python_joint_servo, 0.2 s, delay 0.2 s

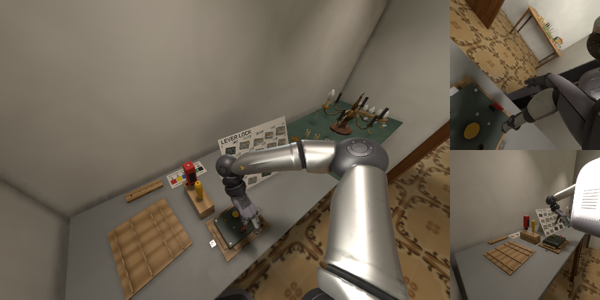R joints 115 38 55 114 127 95 39, 334 -125 1002, -1 0 -100, -91 -41 1, 81, tips 12 -10 103, 20 89 104, 5 90 105, -9 34 55. Torso joints 834. Base. Camera 133 -16 1512, 72 -13 -68, -17 -98 0
arm.servo_j([2.009, 0.656, 0.968, 1.988, 2.214, 1.650, 0.677])
arm.gripper.move(0.081)
arm.move_thumb(0.012, -0.010, 0.103)
arm.move_index(0.020, 0.089, 0.104)
arm.move_middle(0.005, 0.090, 0.105)
arm.move_ring(-0.009, 0.034, 0.055)
torso.move(0.834)
base.move(0.000, 0.000, 0.000)

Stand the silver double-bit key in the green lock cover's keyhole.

finish()
